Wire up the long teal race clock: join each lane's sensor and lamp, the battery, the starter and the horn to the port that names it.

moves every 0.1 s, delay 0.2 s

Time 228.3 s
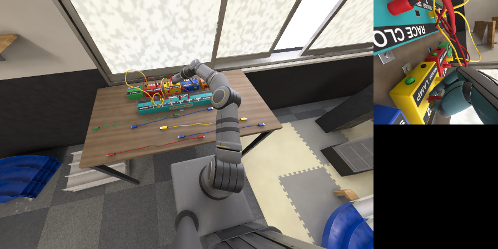C558 R481642422486585552402496479000t505532602i514547605m505538552e536589333

R501505502t510523490i504477487m500500502
R501501500500500500500t509505499i501494497m500499505
R501500500t508491502i498508500m500497507
R501500500t509490502i498510501m500499507
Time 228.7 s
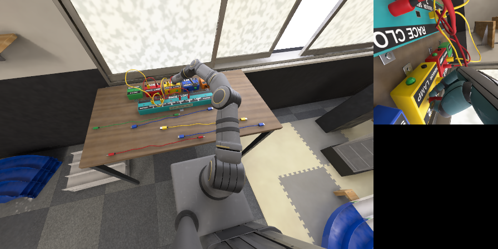C558 R481642422486585551402496479000t504532602i514547605m505538553e537588333

R500497502498500501500t506489501i498510501
R499493502497500503500t501495501m500501503
R499491504496500504500i500501500
R499491503496500504500t499501500i500499500
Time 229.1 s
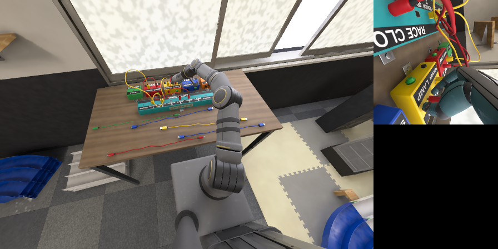C558 R482642421485585551402495479013t514522604i513557605m505536561e537588332

R499494502
R500496501498500501500i500499500
hold
hold
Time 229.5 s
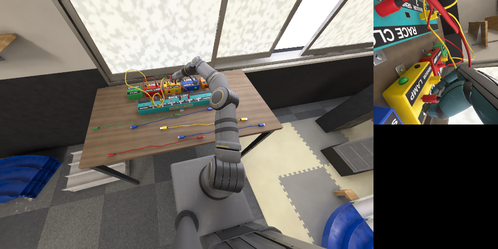C558 R481639422482586547403491480013t513522605i513557605m505537562e536590333

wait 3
Rt499503500i500497500
Rt499505500i500495500
Rt500503500i500497500
Rt501505499i501495499m500500499
Rt500501500i500497500m499500500
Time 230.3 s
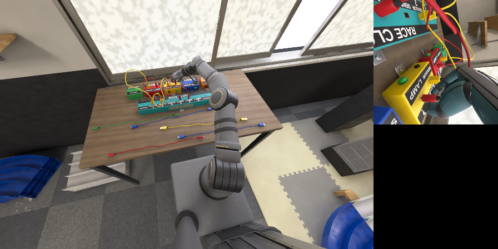C558 R481639422482587547403490480009t512524604i513555605m505537562e535591333

Rt500504500i500495500m500500501
Ri500501500m500500501
Rt500504500
R500500500t500503499i501494499
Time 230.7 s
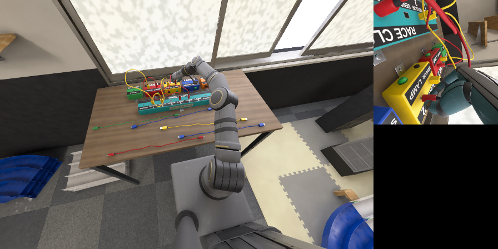C558 R481639422482587547403490480004t513528604i513551606m505536562e535591333

Rt501508497i502488497m500500498
Rt501513495i502483494m500500497
Rt501514495i502483494
Ri503484494m500500497
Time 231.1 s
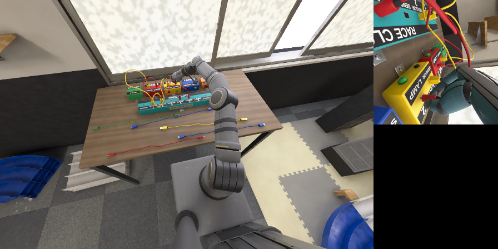C558 R481639422482587547403490480002t513529604i513550606m505537562e535591333

hold
Rm500500497
hold
hold
Rm500500497
